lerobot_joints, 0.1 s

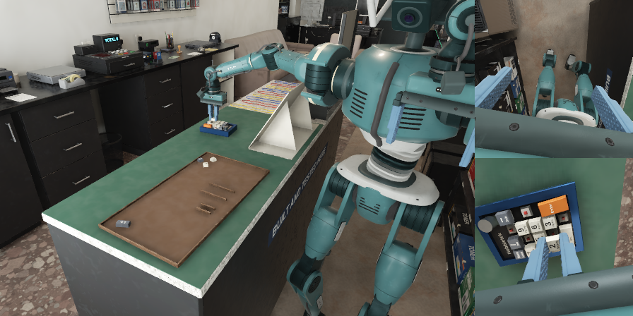R joints 88 119 -116 52 -72 69 -91, -6 -783 908, 0 0 -100, 36 -93 0, 17. L joints 127 45 -93 120 125 -97 77, 320 148 1202, 0 0 -100, 0 -100 0, 110. Torso joints 445. Base. Camera 911 250 1440, -64 -61 -48, -70 72 2
{"right_j1.pos": 88.2, "right_j2.pos": 118.7, "right_j3.pos": -115.6, "right_j4.pos": 52.0, "right_j5.pos": -72.1, "right_j6.pos": 69.4, "right_j7.pos": -91.2, "right_grip.pos": 15, "left_j1.pos": 127.3, "left_j2.pos": 44.7, "left_j3.pos": -92.5, "left_j4.pos": 120.0, "left_j5.pos": 125.0, "left_j6.pos": -97.1, "left_j7.pos": 76.9, "left_grip.pos": 100, "t1.pos": 444.7, "forward.pos": 0.0, "left.pos": 0.0, "turn_left.pos": 0.0}

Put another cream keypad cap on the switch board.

{"right_j1.pos": 88.9, "right_j2.pos": 118.4, "right_j3.pos": -116.8, "right_j4.pos": 52.4, "right_j5.pos": -72.0, "right_j6.pos": 68.5, "right_j7.pos": -90.6, "right_grip.pos": 7, "left_j1.pos": 127.3, "left_j2.pos": 44.7, "left_j3.pos": -92.5, "left_j4.pos": 120.0, "left_j5.pos": 125.0, "left_j6.pos": -97.1, "left_j7.pos": 76.9, "left_grip.pos": 100, "t1.pos": 444.7, "forward.pos": 0.0, "left.pos": 0.0, "turn_left.pos": 0.0}
